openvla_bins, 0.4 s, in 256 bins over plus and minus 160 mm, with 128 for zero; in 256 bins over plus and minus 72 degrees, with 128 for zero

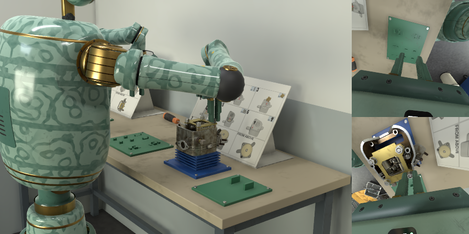R 125 3 1655, 0 96 26, 89 -13 45, 12. L -142 -89 1854, -1 96 26, -81 14 -56, 30. Base. Camera 606, 1 -97 -26

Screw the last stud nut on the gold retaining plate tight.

128 128 128 128 191 146 0 128 128 128 128 128 128 70 128 128 128
